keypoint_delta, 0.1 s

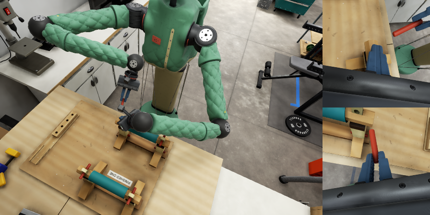R -129 794 577, -28 81 -52, -95 -30 4, 11. L -122 794 455, -52 72 47, 68 0 74, 0. Base. Camera 1018, 8 83 56, 100 -10 0

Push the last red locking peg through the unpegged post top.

R521508502490487485511497489 L500504500502502499502502499 B500500500
